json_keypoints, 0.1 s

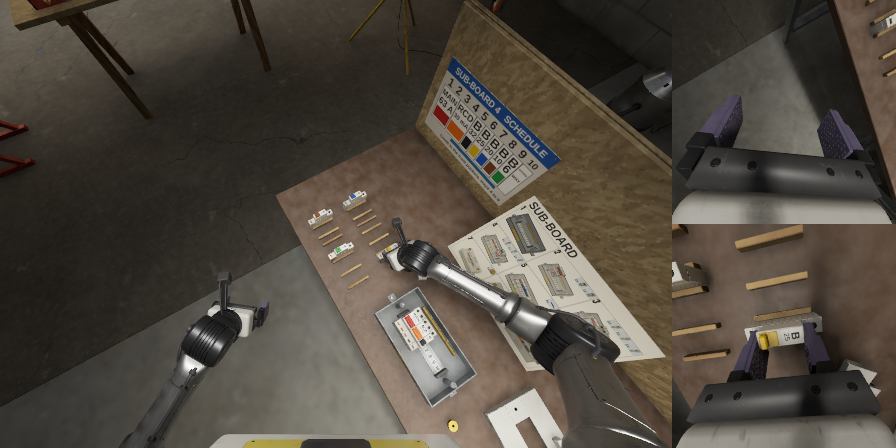R 437 -186 57, 33 19 -93, 50 -87 0, 45. L 264 233 174, 42 -6 -90, -13 -99 0, 94. Base. Head 0 69. Camera 216 0 890, 36 0 -93, 0 -100 0
{"right": {"points": [398.0, -208.7, 167.7, 420.9, -158.1, 56.6, 453.2, -214.0, 56.5]}, "left": {"points": [213.1, 240.5, 282.6, 256.5, 176.9, 174.2, 271.7, 289.9, 174.0]}, "base": [0.0, 0.0, 0.000], "head": [0.001, 1.202]}

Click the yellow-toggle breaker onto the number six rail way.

{"right": {"points": [397.9, -208.7, 192.7, 424.7, -164.5, 81.6, 449.5, -207.5, 81.6]}, "base": [0.0, -0.1, 0.000]}
